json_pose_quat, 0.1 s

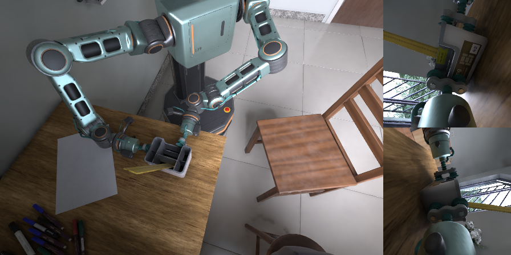R 463 -436 49, 71 71 -7, 5 5 100, 40. L 503 -339 49, 71 -70 -7, -4 6 -100, 40. Camera 760 -402 663, -44 19 -88, 47 88 -5
{"right": {"position": [0.463, -0.436, 0.049], "rotation": [0.260, 0.281, 0.675, 0.631], "gripper": 0.040}, "left": {"position": [0.503, -0.339, 0.049], "rotation": [0.264, -0.277, 0.677, -0.628], "gripper": 0.040}}

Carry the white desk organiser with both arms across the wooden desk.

{"right": {"position": [0.455, -0.444, 0.050], "rotation": [0.261, 0.279, 0.674, 0.632]}, "left": {"position": [0.493, -0.330, 0.051], "rotation": [0.265, -0.277, 0.677, -0.629]}}
